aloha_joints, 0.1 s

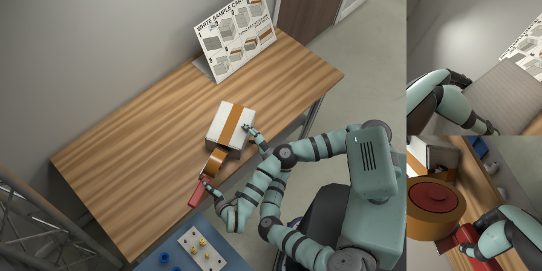R joints 99 -4 -85 52 74 -130 -42, 614 62 125, 91 -38 18, 3 -36 -93, 17, tips 15 24 104, 16 57 106, 3 51 105. L joints 72 -2 -82 71 -26 -80 129, 534 -233 65, 81 -38 -45, -40 19 -89, 78, tips 13 6 105, 18 -85 105, 3 -85 105. Torso joints 164. Base. Camera 387 535 1419, 21 -45 -87, -93 -36 -4
[1.265, -0.028, -1.437, 1.236, -0.461, -1.393, 2.251, 0.97, 0.013, 0.006, 0.105, 0.018, -0.085, 0.105, 0.003, -0.085, 0.105, 1.733, -0.076, -1.479, 0.901, 1.294, -2.266, -0.730, 0.22, 0.015, 0.024, 0.104, 0.016, 0.057, 0.106, 0.003, 0.051, 0.105, 0.164, 0.000, 0.000, 0.000]

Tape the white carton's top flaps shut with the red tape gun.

[1.260, -0.030, -1.438, 1.227, -0.452, -1.386, 2.252, 0.79, 0.013, 0.006, 0.104, 0.017, -0.068, 0.107, 0.003, -0.070, 0.106, 1.733, -0.088, -1.489, 0.875, 1.284, -2.256, -0.753, 0.03, 0.006, 0.049, 0.093, 0.017, 0.033, 0.097, 0.004, 0.048, 0.104, 0.163, 0.000, 0.000, 0.000]
